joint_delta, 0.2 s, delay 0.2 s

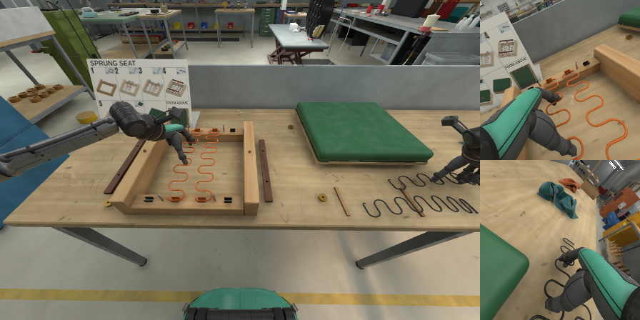R joints 55 71 -46 61 43 -77 80, 475 -699 28, -1 3 -100, 1 -100 -3, 78, tips 15 4 125, 23 101 126, 6 93 125, -10 40 64, -21 39 57. L joints 75 60 -72 107 61 -57 56, 560 181 76, -5 -28 -96, -100 0 6, 91, tips 14 6 125, 23 -103 125, 6 -99 126, -10 -42 58, -22 -41 52. Torso joints 216. Base. Head 0 38. Camera 154 0 465, 68 0 -73, 0 -100 0

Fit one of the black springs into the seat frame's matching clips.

R502507504509503492498482t500519500i499487502m500489499r500500496l500500498 L503504503504505495498504t501503500i500496499m500496500r500501506l500501506 B500500500
